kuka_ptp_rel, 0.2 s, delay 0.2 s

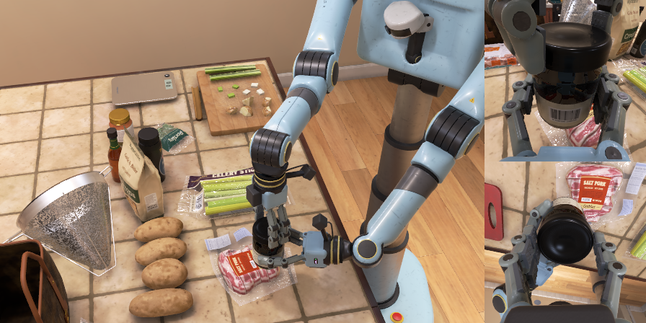R joints 59 -15 39 -7 -98 40, 633 -80 1108, 1 1 -100, -46 -89 -1, 68. L joints 48 -11 10 97 -55 57, 640 -90 1051, 42 -90 -11, -91 -42 0, 68. Torso joints 662. Camera 1381 370 2062, -62 -43 -66, -56 83 -1

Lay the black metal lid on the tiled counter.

R: PTP_REL {A1 -0.09, A2 -0.01, A3 0.20, A4 -0.03, A5 -0.10, A6 -0.02}
R: GRIP(58.2)
L: PTP_REL {A1 0.49, A2 0.00, A3 -1.02, A4 0.46, A5 -0.07, A6 -0.66}
L: GRIP(57.8)
